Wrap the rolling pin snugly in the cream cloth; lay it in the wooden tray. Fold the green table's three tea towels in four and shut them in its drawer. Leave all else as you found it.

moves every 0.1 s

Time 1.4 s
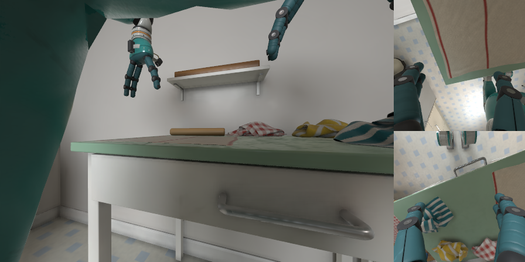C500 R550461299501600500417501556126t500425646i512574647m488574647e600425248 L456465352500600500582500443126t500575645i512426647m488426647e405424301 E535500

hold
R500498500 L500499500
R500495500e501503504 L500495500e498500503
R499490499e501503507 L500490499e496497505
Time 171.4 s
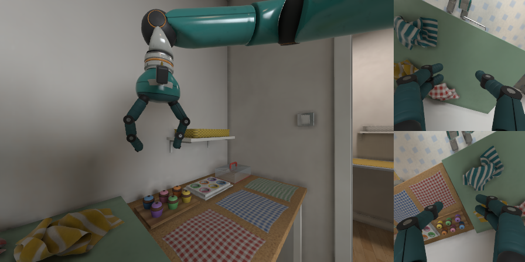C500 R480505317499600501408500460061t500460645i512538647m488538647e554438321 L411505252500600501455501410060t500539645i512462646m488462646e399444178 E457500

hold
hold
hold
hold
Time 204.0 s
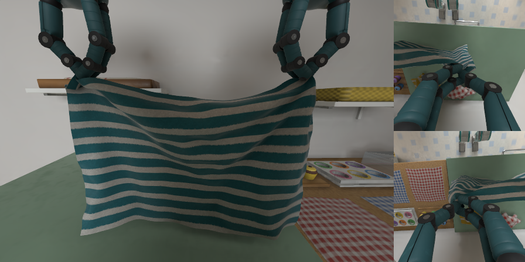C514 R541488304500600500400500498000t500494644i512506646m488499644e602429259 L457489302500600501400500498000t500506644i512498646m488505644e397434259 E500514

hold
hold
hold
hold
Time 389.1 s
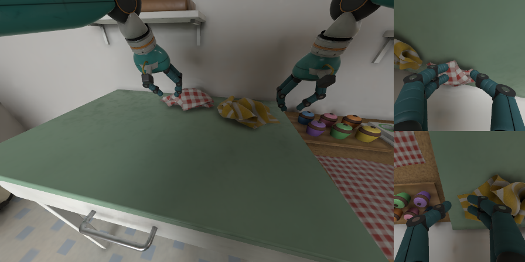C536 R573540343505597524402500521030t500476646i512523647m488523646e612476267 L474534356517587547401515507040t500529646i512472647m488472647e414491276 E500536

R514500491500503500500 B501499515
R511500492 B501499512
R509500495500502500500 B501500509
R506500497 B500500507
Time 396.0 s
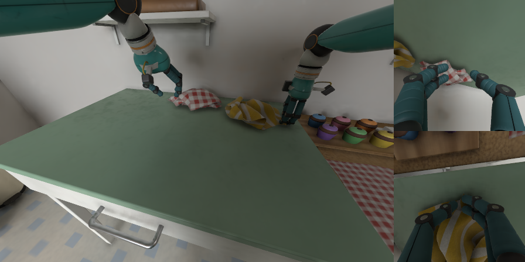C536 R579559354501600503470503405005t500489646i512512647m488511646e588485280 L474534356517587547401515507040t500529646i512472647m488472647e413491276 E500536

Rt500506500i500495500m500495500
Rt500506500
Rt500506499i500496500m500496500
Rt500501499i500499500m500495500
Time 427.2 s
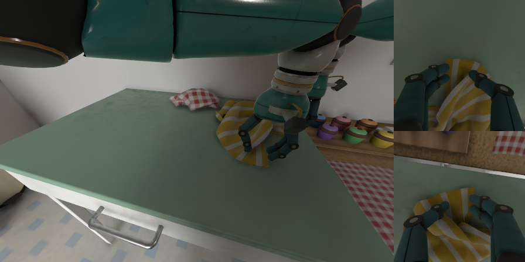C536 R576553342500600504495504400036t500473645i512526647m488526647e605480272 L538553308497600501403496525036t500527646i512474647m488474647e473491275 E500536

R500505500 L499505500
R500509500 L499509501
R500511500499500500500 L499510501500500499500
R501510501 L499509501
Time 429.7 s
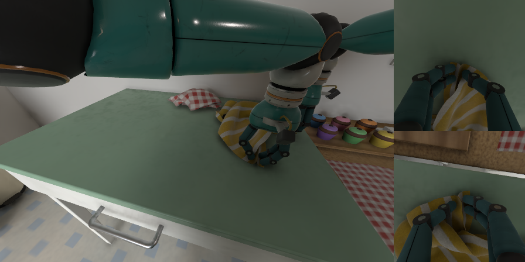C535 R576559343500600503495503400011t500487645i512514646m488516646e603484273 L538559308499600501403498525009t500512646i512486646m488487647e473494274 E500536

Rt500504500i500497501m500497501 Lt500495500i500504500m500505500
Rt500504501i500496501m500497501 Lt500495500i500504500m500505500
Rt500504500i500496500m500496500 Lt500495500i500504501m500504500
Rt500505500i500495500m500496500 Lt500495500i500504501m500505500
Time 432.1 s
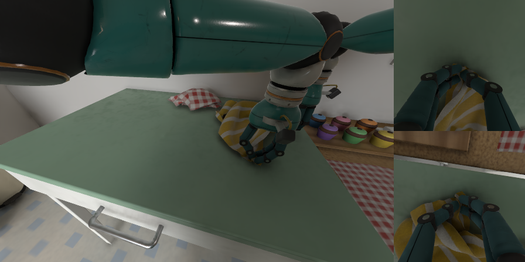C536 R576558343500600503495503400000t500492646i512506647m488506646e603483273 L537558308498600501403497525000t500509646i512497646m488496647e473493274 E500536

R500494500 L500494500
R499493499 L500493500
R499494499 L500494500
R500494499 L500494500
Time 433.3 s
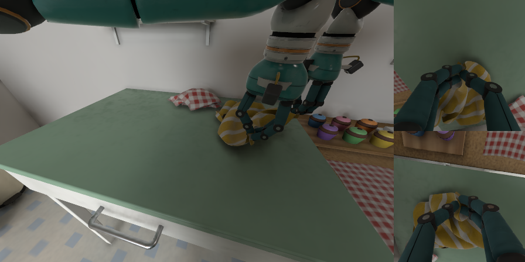C536 R574540339501600506495506400000t500492646i512506647m488506646e610473270 L532540310500600506415497552000t500509645i512497646m488497646e463485280 E500536

R497480495501500499500 L492480504501514500500
R497479495501500499500 L492479504501514500500
R496479494501500500500 L491479504501514500500
R494479493502500500500 L488479505502514501500
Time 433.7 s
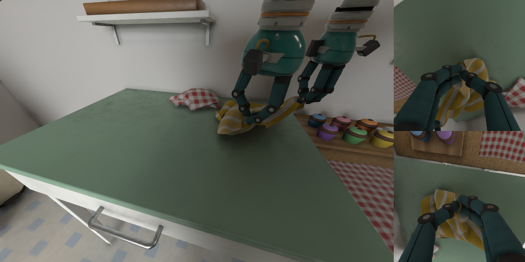C536 R573530336502600509495509400000t500493645i512505647m488506646e612469268 L528531312502600508428496569000t500509645i512497646m488497646e457480283 E500536

R492479492502500499500 L484479507503515501500
R492478492503500499500 L482478508503515501500
R492478493503500499500 L482478508503516502500
R492478493502500499500 L483478508503516502500
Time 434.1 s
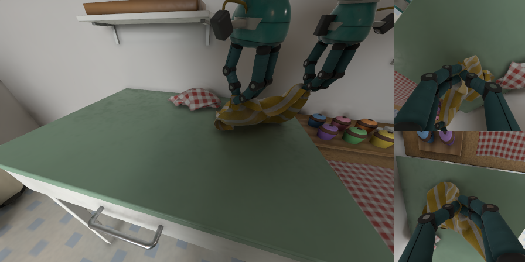C536 R569521333504599513495514401000t500493645i512505647m488506646e615464267 L521521315503599513446490584000t500509645i512497646m488497646e450475285 E500536

R492478493502500500500 L483478508503515502500
R492478492503500500500 L482478508503515502500
R492479492503500499500 L482478508503516502500
R492478493503500499500e501486498 L482478508503516502500
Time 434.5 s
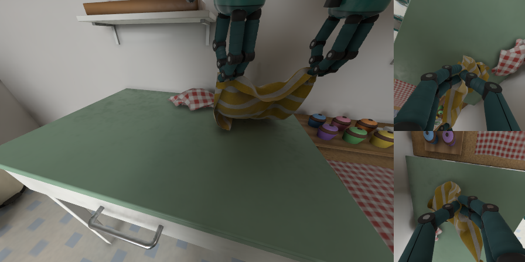C536 R567512330504598517496518402000t500493645i512505647m488506646e616460265 L514512318504598517465485592000t500509645i512497646m488497646e442469286 E500536

R492478493503500500500 L483478508503515501500
R493477493504499501500 L486477506504513499500
R494476493505499503500 L489476505504511497500
R494475493505499504500 L490475504504510496500
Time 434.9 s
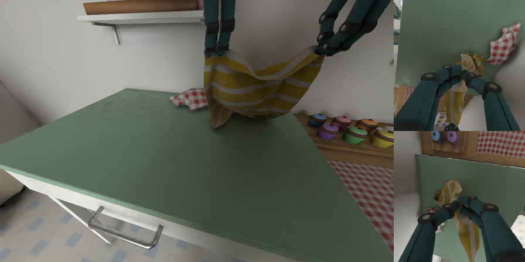C536 R563500327503597525496525403000t500493645i512505647m488506646e617454263 L506500321509597523487479597000t500509645i512497646m488497646e434464286 E500536

R495475494505498504500 L491475503504509496500
R494475494505498504500 L491476504504509496500
R494475494506498504500 L490476504504510496500
R494475494506498504500 L490475504504510495500
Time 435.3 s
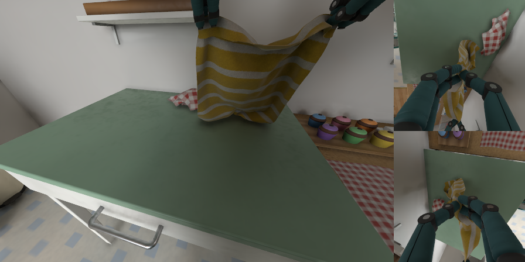C536 R560489324496594533497533406000t500493645i512505647m488506646e620451259 L502489323519594527500473596000t500509645i512497646m488497646e426460284 E500536

R495477494505499504500 L491477504504509496500
R497486496503499503500 L494486502502505498500
hold
L500500501500500500500
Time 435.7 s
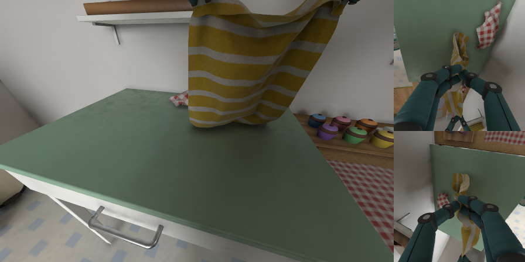C536 R559482322492592538497537407000t500493645i512505647m488506646e622449257 L500482324525593529507469595000t500509645i512497646m488497646e422459283 E500536

hold
L500500500
hold
R500500501
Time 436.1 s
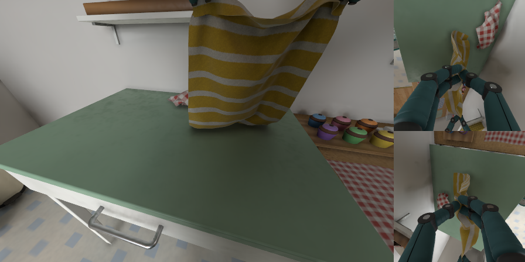C536 R559483322492592537497537407000t500493645i512505647m488506646e622449257 L500482324525592529507469595000t500509645i512497646m488497646e422459283 E500536

L500501500
hold
hold
R499499500
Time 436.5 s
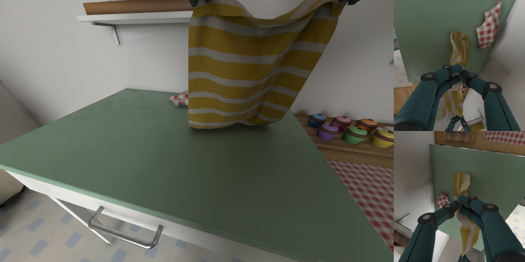C536 R559483323492592537497537407000t500493645i512505647m488506646e622449257 L500483324525592529507469595000t500509645i512497646m488497646e422459283 E500536

hold
R500500500
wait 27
R500500501
R498500503 L498500502 B499501498
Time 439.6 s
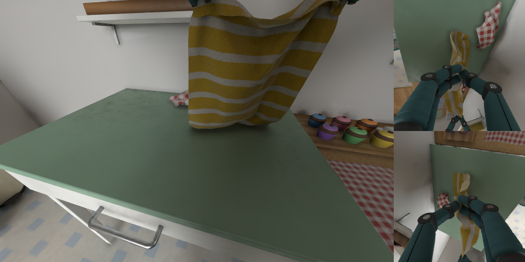C536 R559482323492592537497537407000t500493645i512505647m488506646e621449257 L500483324525592529507469595000t500509645i512497646m488497646e422459283 E500536

R497500506500499500500 L496500504500499500500 B497502495
R495500508500498500500 L495500504500498500500 B495502491
R493499509501498500500 L493499505500498500500 B494503489
R492499512501497500500 L492500507500497500500 B493504487
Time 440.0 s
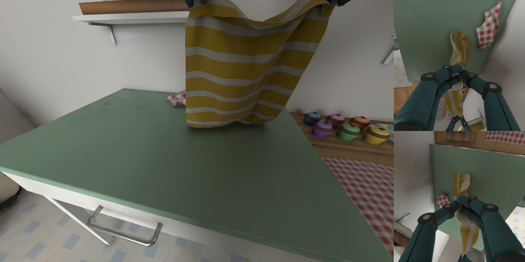C536 R557482326491592537499537407000t500493645i512505647m488506646e619449260 L498482326524593529505469595000t500509645i512497646m488497646e421459283 E500536

R491500515500497500500 L491500508500497500500 B491505484
R489501517500497500500 L489500509500497500500 B490505482
R488500517500496500500 L488499509500496500500 B490506481
R487499518500496500500 L487500510500496500500 B489506480
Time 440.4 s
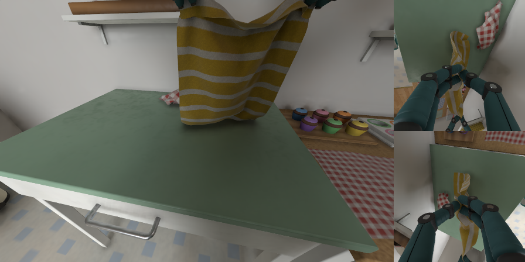C536 R552482333489592536504537407000t500493645i512505647m488506646e614450266 L493482330523593530500469595000t500509645i512497646m488497646e419459283 E500536

R486500520501496500500 L486500511500496500500 B488507478
R485500520501495500500 L486500511501495500500 B488507477
R485499519500495500500e482498513 L486499510501495500500 B488507477
R485500520500496500500e481497513 L485500510500495500500 B488507478
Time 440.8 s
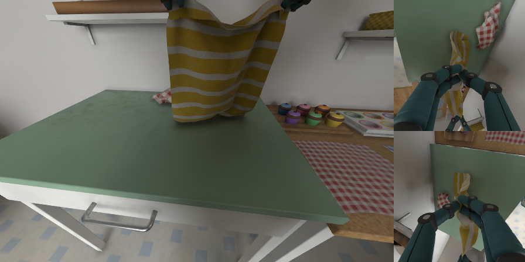C536 R545482342486593535511537408000t500493645i512505647m488506646e606451272 L487482334521592532493469595000t500509645i512497646m488497646e416459282 E500536

R485500519501496500500 L485500510500496500500 B488507478
R484501518501496500500 L486501509500496500500 B488506479
R485499517500496500500 L487500508500496500500 B489506480
R487500515500496500500 L488500507500496500500 B490505482
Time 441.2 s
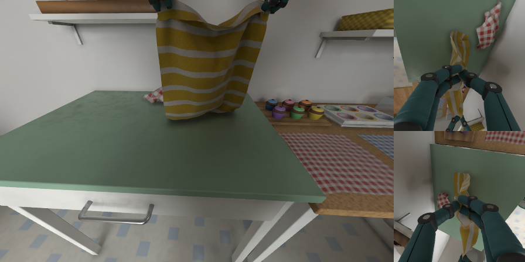C536 R538482350484592535517537409000t500493645i512505647m488506646e597451278 L481482338518592533487469594000t500509645i512497646m488497646e414459281 E500536

R488501513501497500500 L489500507500497500500 B491505484
R489500512501497500500 L491500506500497500500 B492504486
R491499510 L492500505 B493504488
R493500507500499500500 L494500504500498500500 B495503490
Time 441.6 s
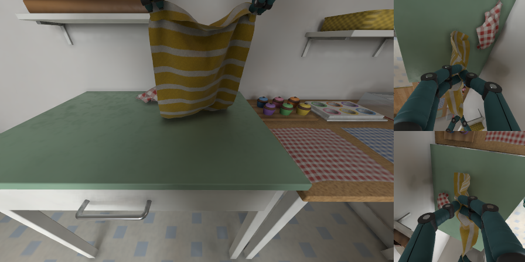C536 R533482355482592534520537410000t500493645i512505647m488506646e591451281 L476483341517593534483469593000t500509645i512497646m488497646e412459280 E500536

R495501505500499500500 L495500503 B497502493
R498500503500499500500 B498501496
hold
R500500500
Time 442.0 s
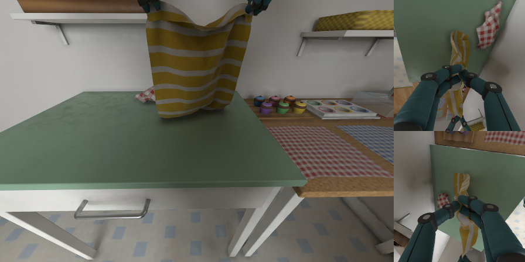C536 R532482356482592534522537410000t500493645i512505647m488506646e589451281 L475483342517593534482469593000t500509645i512497646m488497646e412459280 E500536

hold
hold
hold
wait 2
R500489490502501501500 L498490494503501500500
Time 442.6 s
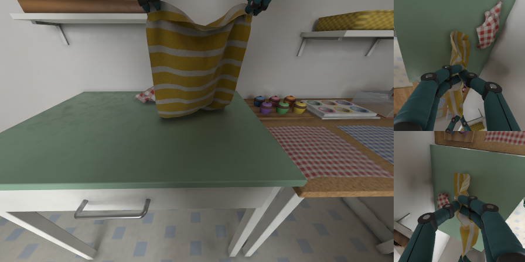C536 R532482356482592534522537410000t500493645i512505647m488506646e589451281 L475482341517593534482469593000t500509645i512497646m488497646e412459280 E500536

R499480480505502502500 L496480488506503501500
R499477476506503503500 L496476484507503501500
R499480476504503503500 L496480485506503501500
R499480477504503502500 L496481487506503501500
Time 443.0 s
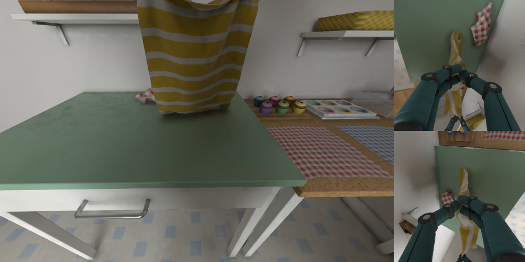C536 R532474347480589542517545412000t500493645i512505647m488506646e597448277 L473474336517589542486460590000t500509645i512497646m488497646e407455278 E500536

R499480478505503502500 L495479487506503501500
R499480478504503503500 L495479486506503501500
R499479477504503503500 L496479485506503501500
R498479477505503502500 L496479486506503501500
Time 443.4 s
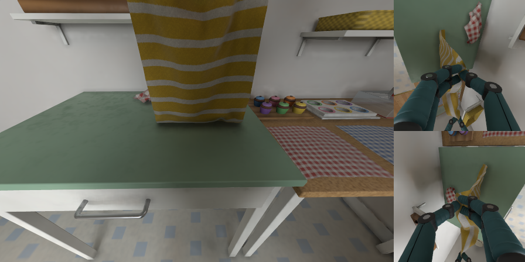C536 R531464337479585549510552415000t500493645i512505647m488506646e603445273 L471464330517585550491451587000t500509645i512497646m488497646e402451275 E500536

R498479477505503502500 L496480486506504501500
R499480477504502503500 L495480486506504501500
R499480478504502503500 L496480486506503501500
R499480478505503502500 L496479486506503501500
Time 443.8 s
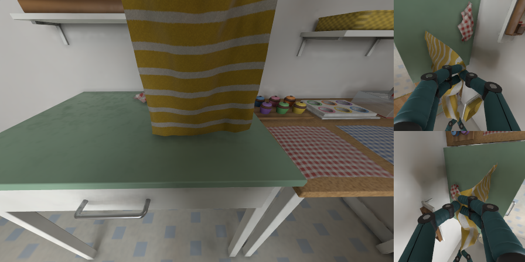C536 R531456328478580555506558418000t500493645i512505647m488506646e607441269 L470457324519581556496444582000t500509645i512497646m488497646e399448272 E500536

R499481479504503502500e506487490 L496480487505503501500
R499489487502502501500 L497488493503502500500
R499496496
hold
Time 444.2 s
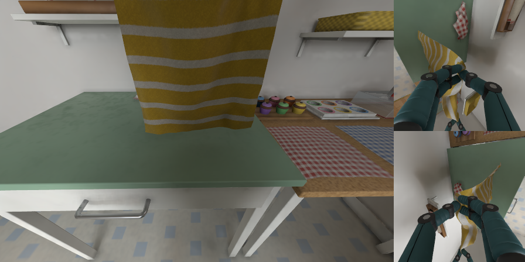C536 R531450321479577560501562422000t500493645i512505647m488506646e608437266 L469450320520577561499438579000t500509645i512497646m488497646e397446270 E500536

hold
hold
hold
R500499499 L500499500
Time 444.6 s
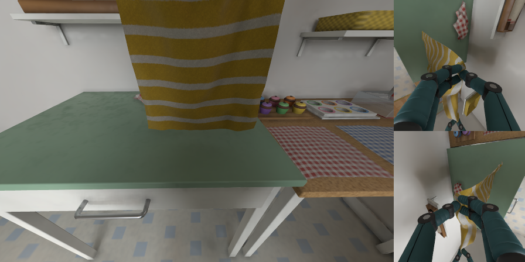C536 R531450321479577560502562421000t500493645i512505647m488506646e608437266 L469450320520577561499438579000t500509645i512497646m488497646e397446270 E500536

L500499501
L500499500
hold
hold
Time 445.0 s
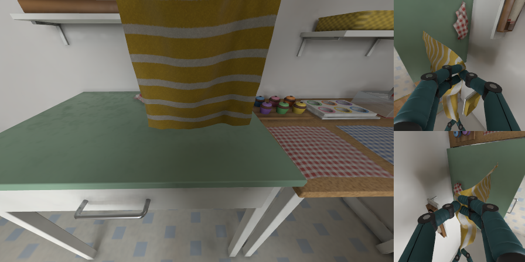C536 R531450321479577560502562421000t500493645i512505647m488506646e608437266 L469450320520577560499439579000t500509645i512497646m488497646e397445270 E500536

hold
hold
hold
hold
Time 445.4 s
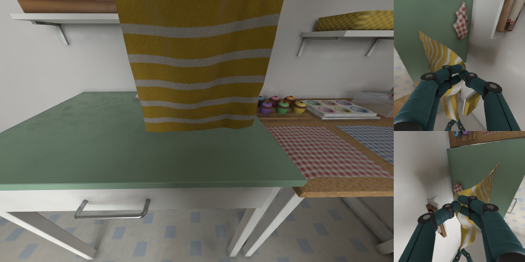C536 R531450321479577560502562421000t500493645i512505647m488506646e608437266 L469450320520577560499439579000t500509645i512497646m488497646e397445270 E500536

hold
hold
hold
hold
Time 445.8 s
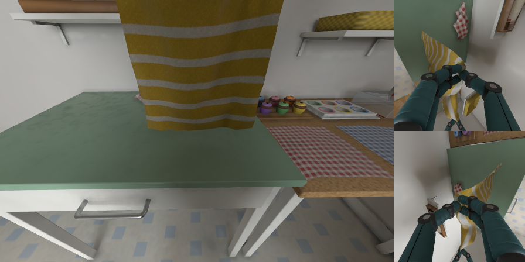C536 R531450321479577560502562421000t500493645i512505647m488506646e608437266 L469450320520577560499438579000t500509645i512497646m488497646e397445270 E500536

hold
hold
hold
hold
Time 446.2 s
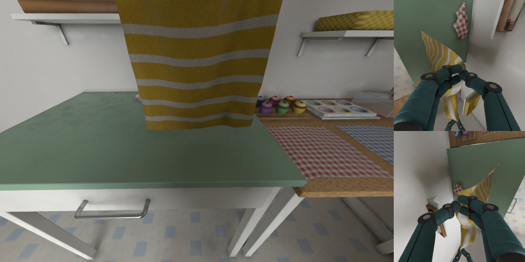C536 R531450321479577560502562421000t500493645i512505647m488506646e608437266 L469450320520577560499438579000t500509645i512497646m488497646e397445270 E500536

hold
hold
hold
hold
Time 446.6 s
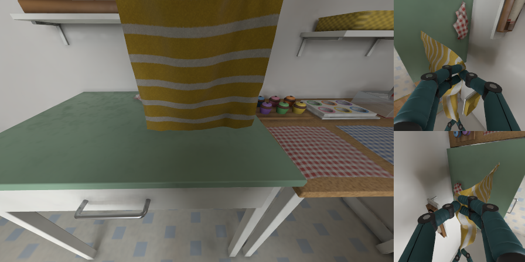C536 R531450321479577560502562421000t500493645i512505647m488506646e608437266 L469450320520577560499438579000t500509645i512497646m488497646e397445270 E500536

hold
hold
hold
hold
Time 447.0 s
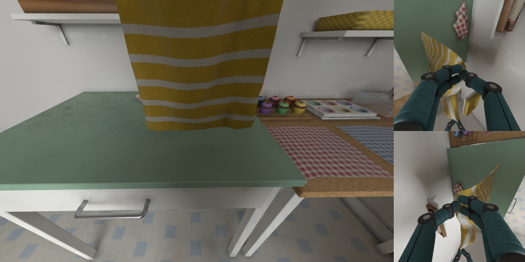C536 R531450321479577560502562421000t500493645i512505647m488506646e608437266 L469450320520577560499438579000t500509645i512497646m488497646e397445270 E500536

hold
hold
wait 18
R500502488497500500500 L500503488497500500500
R500505477493500501500 L500505477494500500500e495492495
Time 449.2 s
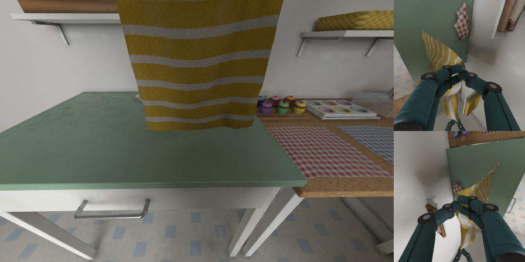C536 R531450319479578559501560420000t500493645i512505647m488506646e608437266 L469450318520578559499440580000t500509645i512497646m488497646e397445270 E500536

R500506472492500501500 L500506472492500500500e493486491
R500507472492500500500 L501507472491500500500e495490493
R499506472492500500500 L501505473492500500500e496492494
R499507473491500500500 L500507473492500500500e494489491
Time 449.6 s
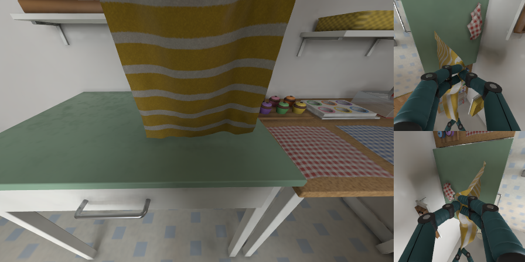C536 R531453307478584549501551414000t500493645i512505647m488506646e610436264 L469453306520584550499450586000t500509645i512497646m488497646e394441266 E500536

R499507473491500500500 L500507473492500500500e494490492
R499506473492499500500 L501506473492500500500e497495495
R500507478494499500500 L501508478493500500500
R500507482496500500500 L501507482495500500500
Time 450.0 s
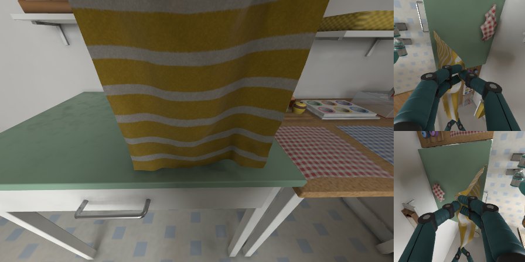C536 R531456295478589540502541409000t500493645i512505647m488506646e611435262 L469456294520589540498459591000t500509645i512497646m488497646e392438264 E500536

R500509485496500500500 L500509485496500500500
R500507485497500500500 L499507485497500500500
R500507485497500500500 L500506485497500500500
R500508485497500500500 L500507485497500500500
